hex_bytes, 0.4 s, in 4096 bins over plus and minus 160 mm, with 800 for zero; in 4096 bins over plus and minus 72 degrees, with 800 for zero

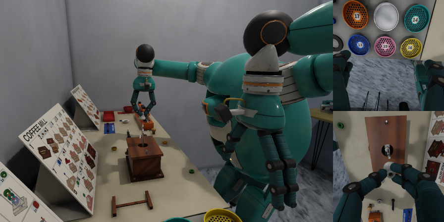R -94 199 786, -5 100 -2, -96 -5 -29, 5, tips 0 -11 146, 12 11 146, -12 13 147. L 156 191 320, 0 100 -1, -29 0 96, 126, tips 0 75 145, 12 -74 147, -12 -74 147. Base. Camera 442, 0 24 97, 100 -2 0

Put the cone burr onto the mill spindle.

8EB7F99238057C2807FFF800800800800800800800800800800800800800800800000800800800800800800800800800800800800
